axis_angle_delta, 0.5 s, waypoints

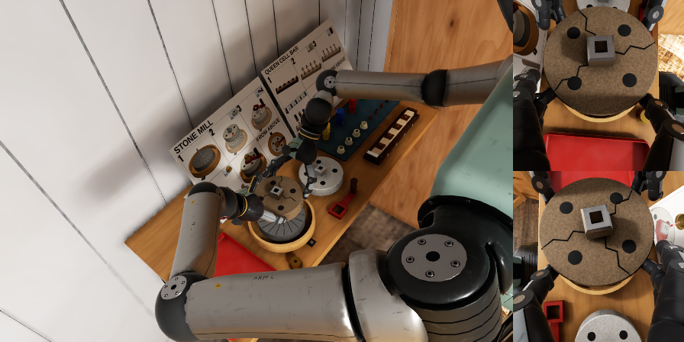R 560 -62 149, 5 59 -80, 100 -2 4, 103, tips 0 -60 145, 23 77 145, 0 61 146, -23 78 145. L 561 49 149, 3 -59 -80, -100 0 -4, 104, tips 0 62 144, 23 -78 145, 0 -60 146, -23 -78 145. Base. Camera 72 479 1038, 50 -44 -74, -75 -65 -13

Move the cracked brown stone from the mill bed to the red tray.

right position: 0.0 4.4 2.6; rotation: 0.92 -0.27 0.27 1.5; gripper: 8.8; thumb: 0.0 3.2 -0.1; index: 0.0 0.0 0.0; middle: 0.0 -4.6 -0.3; ring: 0.0 0.1 0.0
left position: 0.0 1.6 2.7; rotation: -0.87 -0.32 -0.37 1.6; gripper: 8.9; thumb: 0.0 -2.0 0.2; index: 0.0 0.0 0.0; middle: 0.0 2.6 0.2; ring: 0.0 0.0 0.0
base: 0.0 0.0 0.0
